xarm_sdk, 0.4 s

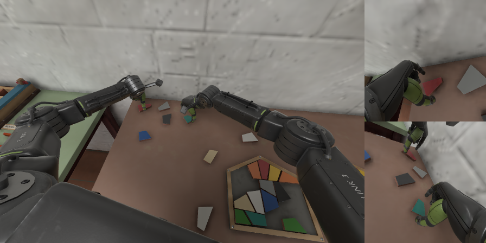R 562 146 41, 1 0 -100, 62 78 0, 41, tips 15 8 125, 15 85 125, 6 44 74, -10 41 66, -21 39 59. L 568 398 40, 0 1 -100, -77 -64 -1, 46, tips 15 -5 124, 15 -88 125, 6 -44 74, -10 -40 66, -22 -39 60. Base. Camera 96 26 604, 58 19 -79, 31 -95 0
right.set_servo_cartesian([561.6, 145.5, 40.7, 179.7, 0.3, 141.7])
right.set_gripper_position(366)
right.move_thumb(15.3, 8.1, 124.5)
right.move_index(14.9, 85.3, 125.3)
right.move_middle(6.0, 43.6, 74.0)
right.move_ring(-9.5, 40.6, 66.0)
right.move_little(-21.3, 39.2, 59.2)
left.set_servo_cartesian([568.3, 398.4, 40.2, -179.6, 0.1, -50.2])
left.set_gripper_position(407)
left.move_thumb(14.7, -5.0, 124.4)
left.move_index(14.9, -88.2, 125.4)
left.move_middle(6.5, -43.6, 74.5)
left.move_ring(-10.0, -40.0, 65.7)
left.move_little(-21.6, -39.4, 59.7)
base.move(0.0, 0.0, 0.0)

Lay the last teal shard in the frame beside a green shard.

right.set_servo_cartesian([561.9, 144.0, 41.3, 179.7, 0.3, 141.6])
right.move_thumb(15.4, 8.2, 124.5)
right.move_index(14.9, 85.9, 125.3)
right.move_middle(5.8, 43.5, 73.9)
right.move_ring(-9.5, 40.6, 66.1)
right.move_little(-21.1, 39.3, 59.2)
left.set_servo_cartesian([568.2, 397.0, 40.6, -179.6, 0.1, -50.2])
left.set_gripper_position(404)
left.move_thumb(14.8, -5.5, 124.3)
left.move_index(14.9, -88.4, 125.4)
left.move_middle(6.5, -43.7, 73.7)
left.move_ring(-10.0, -40.1, 65.0)
left.move_little(-21.4, -39.4, 59.7)
base.move(0.0, -0.2, 0.0)
